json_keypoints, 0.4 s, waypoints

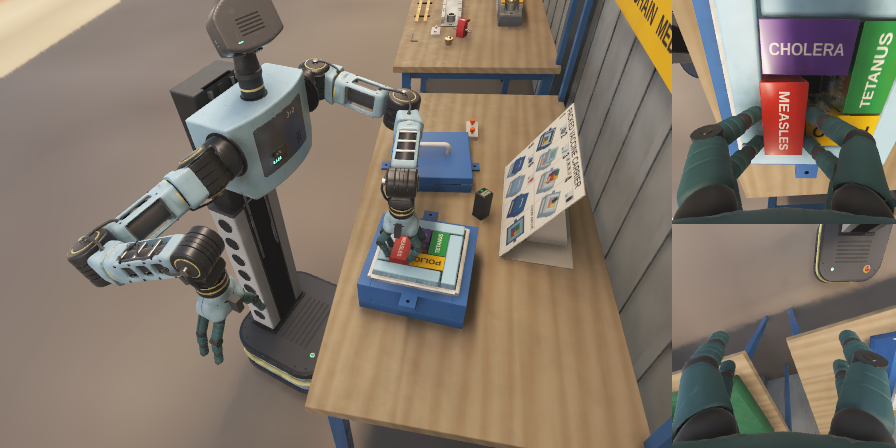R 306 -467 262, 0 0 -100, 0 100 0, 112, tips 19 -66 131, 19 66 131, -19 66 131, -19 -66 131. L 472 -44 144, 0 0 -100, 98 21 0, 42, tips 19 29 131, 19 -29 131, -19 -29 131, -19 28 131. Base. Camera 783 -736 991, -42 58 -70, 86 51 -10
{"right": {"points": [306.6, -467.6, 382.2, 306.4, -533.2, 262.0, 306.3, -401.5, 262.3], "thumb": [18.6, -65.9, 131.2], "index": [18.6, 65.7, 131.2], "middle": [-18.6, 65.7, 131.2], "ring": [-18.6, -65.7, 131.2]}, "left": {"points": [472.5, -44.1, 263.9, 502.5, -37.8, 143.8, 442.3, -50.8, 143.9], "thumb": [18.7, 28.5, 130.7], "index": [18.6, -29.3, 131.2], "middle": [-18.6, -29.4, 131.2], "ring": [-18.6, 28.3, 131.3]}, "base": [0.0, 0.0, 0.000]}

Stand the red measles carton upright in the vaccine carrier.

{"right": {"points": [306.7, -467.6, 382.2, 306.6, -533.3, 262.1, 306.5, -401.6, 262.3]}, "left": {"points": [482.2, -21.1, 283.9, 514.6, -14.2, 163.8, 449.3, -28.2, 163.9], "thumb": [18.7, 32.1, 130.6], "index": [18.6, -31.0, 131.0], "middle": [-18.6, -31.2, 131.1], "ring": [-18.6, 31.8, 131.2]}, "base": [0.0, -0.2, 0.000]}
